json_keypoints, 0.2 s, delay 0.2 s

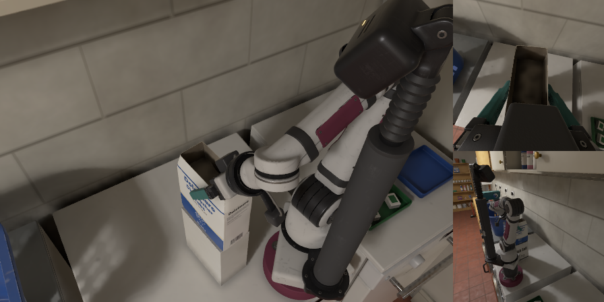R 203 22 304, 49 -37 -79, -60 -80 0, 71. Camera 75 443 900, 15 -64 -75, -97 -24 0
{"arm": {"points": [144.9, 65.8, 399.1, 230.8, 58.0, 304.1, 176.0, -14.7, 304.0]}}

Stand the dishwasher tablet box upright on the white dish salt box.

{"arm": {"points": [145.6, 65.6, 396.5, 234.0, 61.2, 301.3, 173.7, -18.5, 301.4]}}
